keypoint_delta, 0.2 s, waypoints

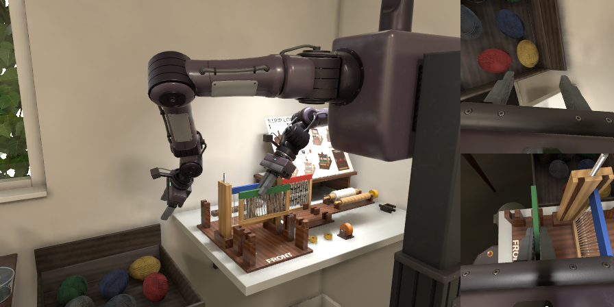R 95 334 996, -56 77 -31, -48 0 87, 7. L -214 400 1035, -48 79 38, -15 -50 85, 70. Base. Camera 537, 0 21 98, 100 0 0

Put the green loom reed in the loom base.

R502508499496501507503501495 L500499501499502498500501498 B500500500
